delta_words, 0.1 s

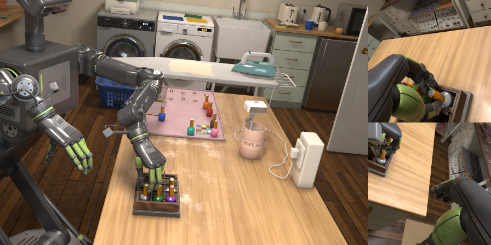R -249 569 930, 0 100 0, 97 0 -24, 96, tips 15 -12 123, 21 106 124, 4 106 125, -13 107 122, -28 104 102. L -40 698 1045, 4 100 -9, -71 9 69, 20, tips 15 -29 124, 24 -65 125, 6 -63 124, -10 -41 59, -22 -40 53. Base. Camera 1626, 4 41 91, 99 -11 0

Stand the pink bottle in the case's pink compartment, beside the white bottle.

R right 0t500500500 L left 1 up 4 away 1 open 1t500500500i500499500m500499500r500500505l501501504 B500500500
